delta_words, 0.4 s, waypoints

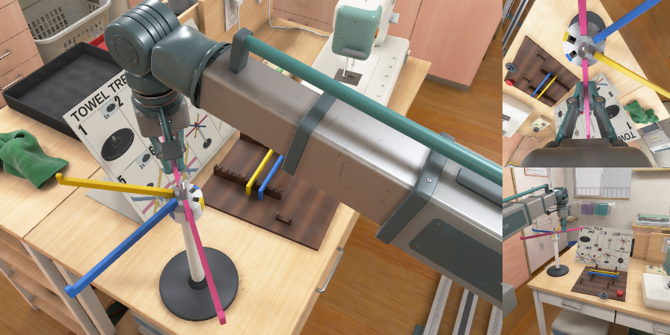R -124 513 476, 2 100 3, -94 3 -34, 7. Camera 808, 0 74 67, 100 0 0

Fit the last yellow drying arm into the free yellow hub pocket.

R open 13
